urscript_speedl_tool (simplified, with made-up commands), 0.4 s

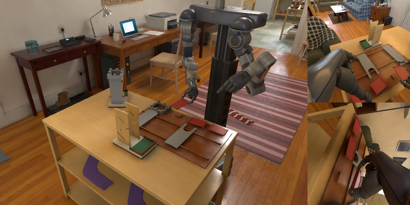R 212 731 1295, -56 74 -37, 55 0 -84, 40, tips 15 8 124, 16 81 125, 6 45 62, -10 42 56, -22 41 51. L 373 537 1080, -40 82 42, 73 0 69, 71, tips 15 13 123, 15 -104 124, 7 -43 74, -10 -40 66, -21 -39 59. Base. Camera 839, 0 50 87, 100 0 0

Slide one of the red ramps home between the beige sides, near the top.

right: speedl(in_tool([0.000, 0.000, 0.000, 0.00, 0.00, 0.00]), a=5)
right: rq_move(189)
right: set_thumb([0.000, 0.000, 0.000])
right: set_index([0.000, 0.000, 0.000])
right: set_middle([0.000, 0.000, 0.000])
right: set_ring([0.000, 0.000, 0.000])
right: set_little([0.000, 0.000, 0.000])
left: speedl(in_tool([0.000, 0.000, 0.000, 0.00, 0.00, 0.00]), a=5)
left: rq_move(65)
left: set_thumb([0.000, 0.000, 0.000])
left: set_index([0.000, 0.000, 0.000])
left: set_middle([0.000, 0.000, 0.000])
left: set_ring([0.000, 0.000, 0.000])
left: set_little([0.000, 0.000, 0.000])
set_base([-0.004, -0.004, 0.393])
